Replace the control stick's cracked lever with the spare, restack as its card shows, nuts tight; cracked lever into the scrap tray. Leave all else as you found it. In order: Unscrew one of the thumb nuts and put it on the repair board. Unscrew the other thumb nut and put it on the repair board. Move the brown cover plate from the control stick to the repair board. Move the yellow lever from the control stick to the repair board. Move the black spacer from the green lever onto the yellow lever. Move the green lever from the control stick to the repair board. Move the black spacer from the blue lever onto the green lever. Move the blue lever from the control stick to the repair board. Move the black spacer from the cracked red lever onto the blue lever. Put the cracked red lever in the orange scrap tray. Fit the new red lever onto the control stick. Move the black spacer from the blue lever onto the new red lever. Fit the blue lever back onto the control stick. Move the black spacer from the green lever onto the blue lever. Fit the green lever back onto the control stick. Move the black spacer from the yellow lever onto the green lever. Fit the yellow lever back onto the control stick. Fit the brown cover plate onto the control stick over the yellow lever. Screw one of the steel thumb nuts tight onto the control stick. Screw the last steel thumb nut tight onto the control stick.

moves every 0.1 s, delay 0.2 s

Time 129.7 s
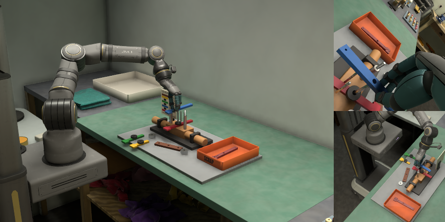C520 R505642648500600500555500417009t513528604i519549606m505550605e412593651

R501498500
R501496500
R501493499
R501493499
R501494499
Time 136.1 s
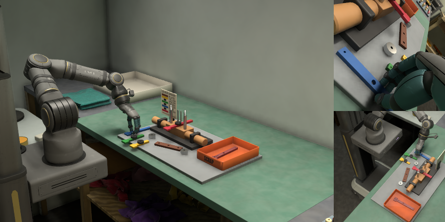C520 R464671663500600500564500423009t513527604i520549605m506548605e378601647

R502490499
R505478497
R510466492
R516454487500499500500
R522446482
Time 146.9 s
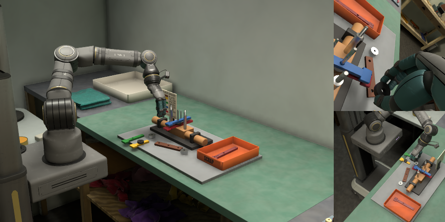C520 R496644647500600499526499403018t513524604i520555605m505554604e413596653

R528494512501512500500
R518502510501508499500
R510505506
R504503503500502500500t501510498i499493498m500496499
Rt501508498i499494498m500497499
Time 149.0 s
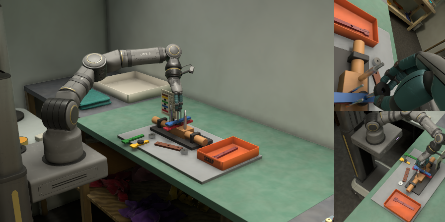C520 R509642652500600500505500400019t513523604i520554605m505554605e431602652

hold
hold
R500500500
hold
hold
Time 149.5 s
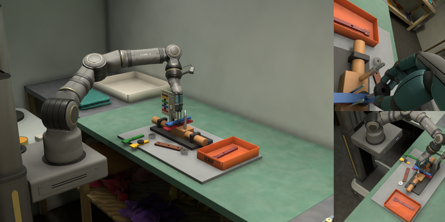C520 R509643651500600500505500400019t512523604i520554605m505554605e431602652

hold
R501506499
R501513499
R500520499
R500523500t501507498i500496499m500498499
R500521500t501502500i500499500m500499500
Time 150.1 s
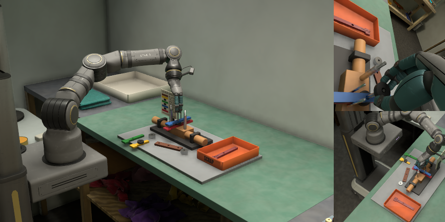C520 R509644651500600500505500400019t512523604i520554605m505554605e431603652

R501518499t500499500i500501500m500501500
R501511499t500499500m500501500
R501506499t500498500i500502500m500502500
Rt500498500i500502500m500502500
Rt500495500i500506500m500506500
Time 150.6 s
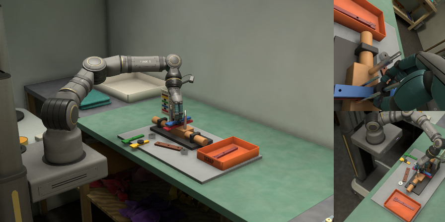C520 R509653651500600500505500400022t512521604i520556605m505556605e430606654

Rm500507500
Rm500507500
Rm500503500
Rm500500501
hold
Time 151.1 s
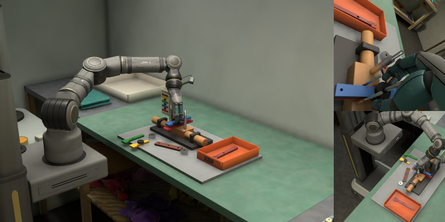C520 R509653651500600500505500400033t512517604i520562605m505563605e430606654

R500496500m500499500
R500490500
R500481500
R501473499
R498470497500499500500t501499500i500501500m500501500
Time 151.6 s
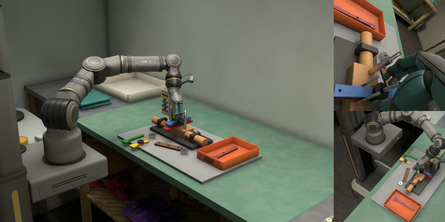C520 R509651652500600500505500400034t512516604i520562605m505563605e430605654

R493472493500497500500
R484480489500494500500i500501500
R473493486500489500500t500499500
R461507485500485500500e442480501
R450520486500481500500
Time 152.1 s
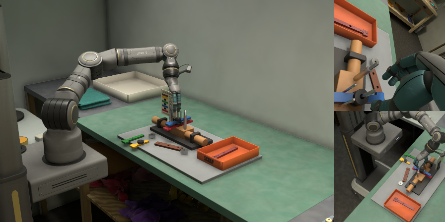C520 R506641649500600500510500400035t513515604i520563605m505563605e427600653

R444528488500479501500
R440532489499477501500
R439534489499477501500
R439534490499477500500
R442532490500478500500
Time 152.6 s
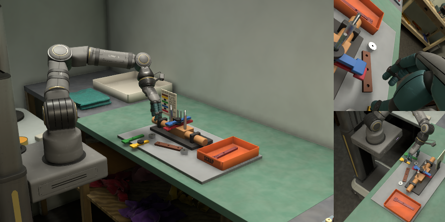C520 R484650645500600500538500407036t513515604i520563605m505563605e399593651

R447529491500480501500
R456524492500484501500
R467518494499488501500
R479512496500492500500
hold
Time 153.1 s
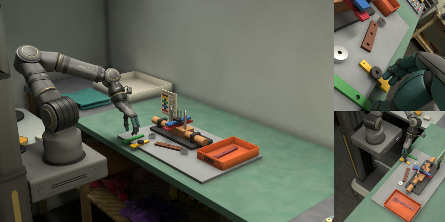C520 R460663641500600500564500423036t513515604i520563605m505563605e371591635

R496503499
hold
hold
hold
R502507500
R502514500
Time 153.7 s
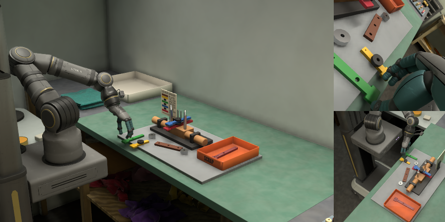C520 R457665640500600500567500426036t513515604i520563605m505563605e368591633

R502519500
R502519500t500503500i500497500m500497500
R501513500t500505500i500495500m500495500
Rt500505500i500495500
Rt500505500i500495500m500495500
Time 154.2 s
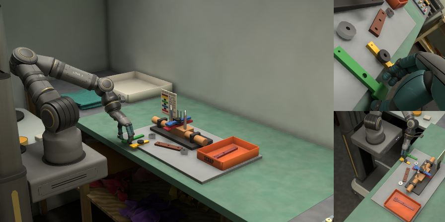C520 R458671640500600500567500426031t513517605i520561605m505561605e370593636

Rt500504500i500495500m500495500
Rt500504500i500495500m500495500
Rt500503499i500498499m500499499
Rt501511497i499496498m500496498
Rt501519494i498492497m500493497
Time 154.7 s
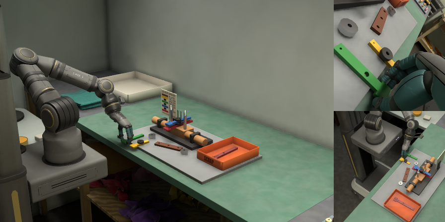C520 R458672640500600500567500426023t513520605i520556606m505556606e370593636

Rt502521494i498491498m500491497
Ri499490498
Rt502519494
Ri499489497m499490496
R502496500
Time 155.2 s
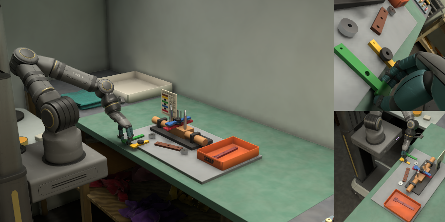C520 R458672640500600500567500426021t513523604i520556605m506556605e370593636

R502490500
R507481500
R516474499
R527466499499501501500
R537460499
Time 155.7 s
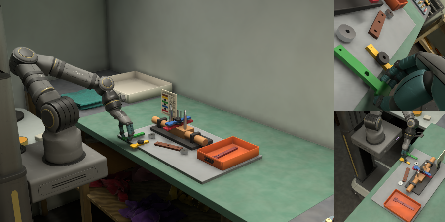C520 R459667641500600500567500426021t513523604i520556606m505556605e371591635

R544455499500502500500
R547453499
R548452499500502499500
R548453499
R548460502500502500500
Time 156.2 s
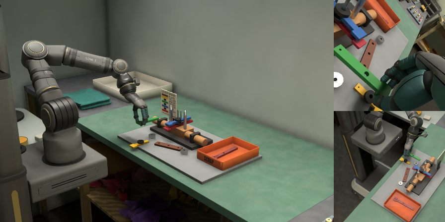C520 R474651641499600500566500424021t513523604i520556606m505556605e380587639

R549471506500502500500
R547485510
R544497513500501499500
R535506512
R524510509
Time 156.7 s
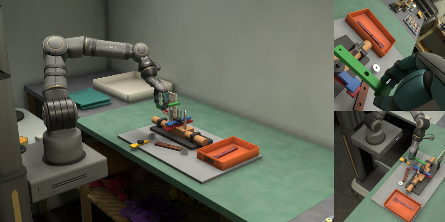C520 R496637643499600499563500423021t513523604i520556606m505556605e401584645

R513509505
R506506502
hold
hold
hold
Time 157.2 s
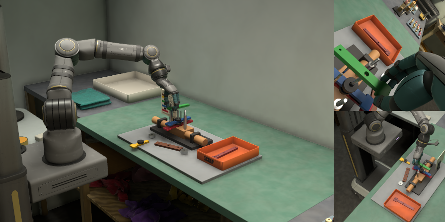C520 R502641646500600499563500423021t513523604i520556606m505556605e407587647

R500502499500501500500
R500503499
R500504498
R501504498
hold
R500502499
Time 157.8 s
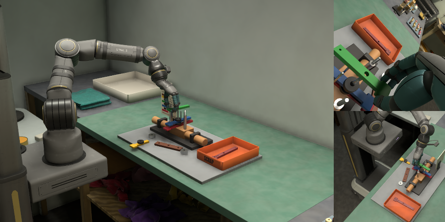C520 R502642646500600499563500422021t513523604i520556606m505556605e407587648

R499501500
hold
R501500501
R502500500
R502501500
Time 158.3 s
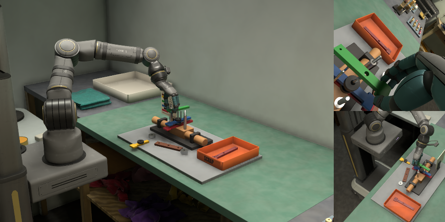C520 R502642646500600499563499422021t513523604i520556606m505556605e407587648

R501501499
R500501499
hold
hold
hold
R501504499
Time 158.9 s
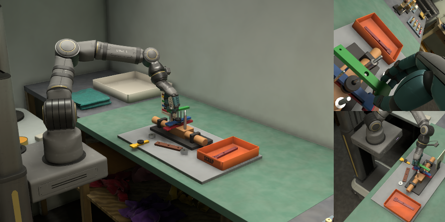C520 R502643646500600499563499422021t513523604i520556605m505556605e407588648

R501509499
R501514499
R500517500t501514496i499492498m500493498
R500517500t500505499i500497499m500498499
R501516500t500499500i500501500m500501500
R501511499t500499500m500501500
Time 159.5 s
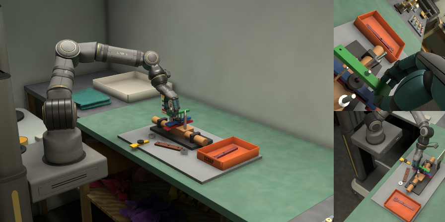C520 R502647646500600499563499422021t513523604i520556606m505556605e407589649

R501506499t500499500i500502500m500502500
Rt500498500i500503500m500502500
Rt500495500i500506500m500505500
Rt500495500m500505500
hold
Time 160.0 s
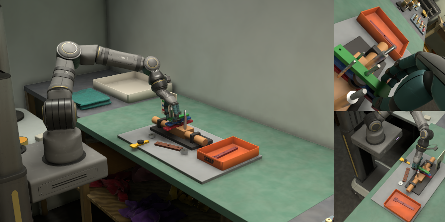C520 R502651646500600499563500422026t513520605i520559606m505559605e408590650

hold
hold
R500493500
R500486500
R500477499
R498474498
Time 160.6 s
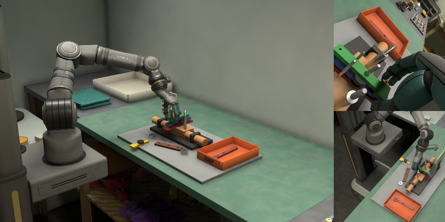C520 R502651646500600499563500422036t513515604i520564606m505564605e408590650

R492481496
R485493494
R475509490
R466522487500499501500
R458531484
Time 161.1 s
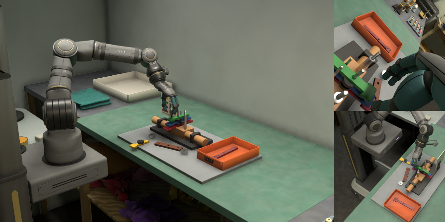C520 R500643645500600500563500422036t513515604i520564606m505564605e405587647

R453536482
R454536482500500500500
R459533484
R468525487
R477518491
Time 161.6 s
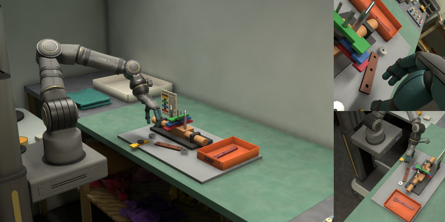C520 R482655639500600500564500423036t513515604i520564606m505564605e389587644

R487510495
hold
hold
R501500499
hold
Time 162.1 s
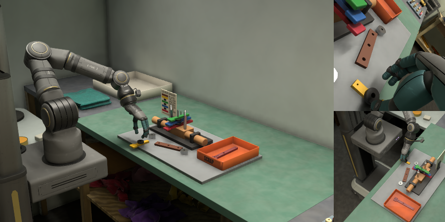C520 R473662635500600500563500423036t513515604i520564606m505564605e382588641

hold
R501506500
R501513500
R501518500
R501519500t500504500i500496500m500497500
R501514500t500506500i500494500m500495500
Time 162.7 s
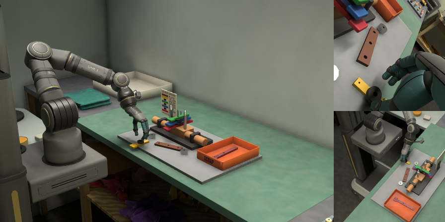C520 R473666635500600500563500423036t513515604i520564606m505564605e383589642

R501508499i500494500m500495500
Rt500505500i500494500m500495500
Rt500504500i500494500m500495500
Rt500504500i500494500m500495500
R501500500t500499500i499499500m500495500
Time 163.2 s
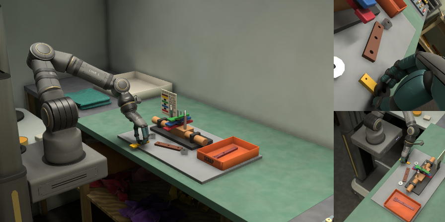C520 R473670635500600500563500423022t513522605i521556606m505557605e384590643

Rt500501500i499497499m500499500
Rt501507498i499495498m500498499
Rt501513497i499493498m500497498
Rt501515496m500496498
Ri499493498
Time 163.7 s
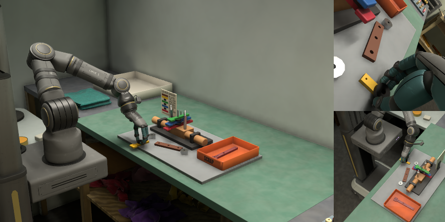C520 R473670635500600500563500423020t513522605i520553605m505554605e384590643

Ri499492498
R501496500m500495498
R502489500
R508481502500503500500
R517475506500508500500t502514496i498491497
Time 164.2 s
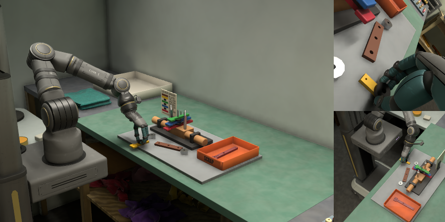C520 R473669635500600500563500423018t512523604i521554606m506554605e384590643

R528469510500514500500
R539464514500519500500
R545460516500523500500
R549458517500524500500
R549458517500525500500
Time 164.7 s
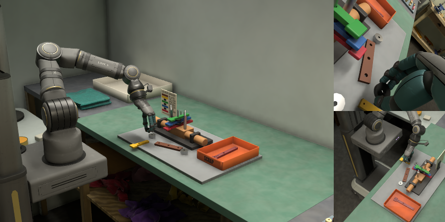C520 R484655640500600500547500412018t512523604i520553606m506554605e395591648

R548459517500524500500
R545466519500522500500
R540477520500519500500
R532490518500515500500
R521500513501510500500
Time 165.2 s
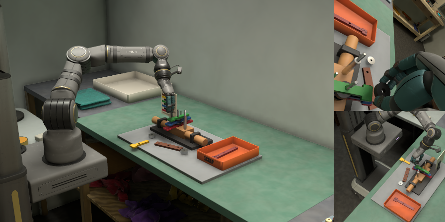C520 R502641647500600499517499401018t512523604i520553606m506554605e416595652

R512504508
hold
Rt503514496
hold
hold
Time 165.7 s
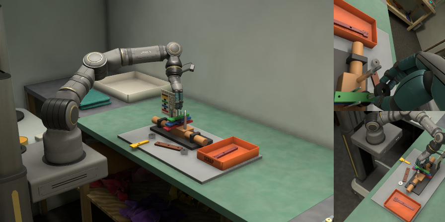C520 R509640651499600500505500400018t512523604i520553606m506554605e432601651

R500502500
R500504500
R500505499
R500504498
R500503499
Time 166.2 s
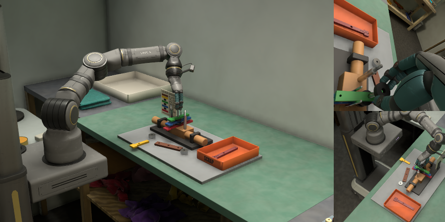C520 R509641651500600500505500400018t513523604i520554606m506554605e432601651

hold
R500501501
hold
R501500500
hold
